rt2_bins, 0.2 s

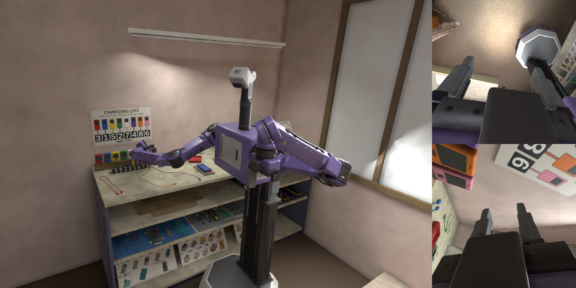R 348 -742 179, -62 -78 10, 49 -28 83, 42. L 308 463 349, 0 0 -100, 0 -100 0, 94. Base. Camera 842 1050 753, -49 -82 -30, -86 50 4

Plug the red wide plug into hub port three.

0 115 144 113 133 83 101 142 128 128 128 128 128 128 0 128 128 128
